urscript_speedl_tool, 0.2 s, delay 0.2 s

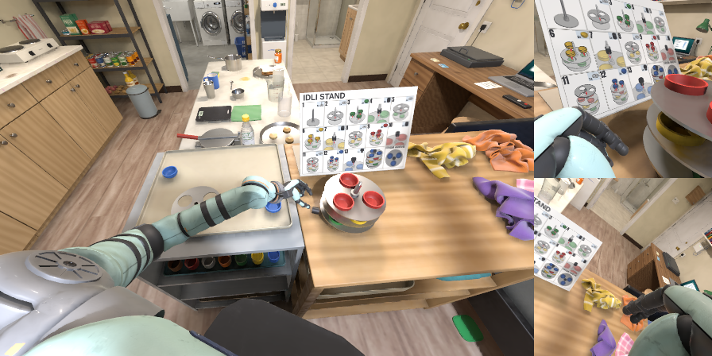R 477 48 126, 0 100 0, 37 0 93, 81, tips 13 -10 103, 18 89 104, 3 89 105. L 121 519 372, 73 65 -22, -29 0 -96, 25, tips 13 -13 104, 12 -65 105, 5 -36 62. Base. Head 22 45. Camera 578, -2 74 67, 100 2 0

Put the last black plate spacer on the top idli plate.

speedl(in_tool([0.000, 0.000, 0.000, 0.00, 0.00, 0.00]), a=5) # right
rq_move(0) # right
set_thumb([0.000, 0.000, 0.000]) # right
set_index([0.000, 0.000, 0.000]) # right
set_middle([0.000, 0.000, 0.000]) # right
speedl(in_tool([-0.001, 0.002, 0.001, 0.00, 0.00, 0.00]), a=5) # left
rq_move(176) # left
set_thumb([0.000, 0.000, 0.000]) # left
set_index([0.000, 0.000, 0.000]) # left
set_middle([0.000, 0.000, 0.000]) # left
set_base([0.000, 0.000, 0.00])
set_head([0.00, 0.00])
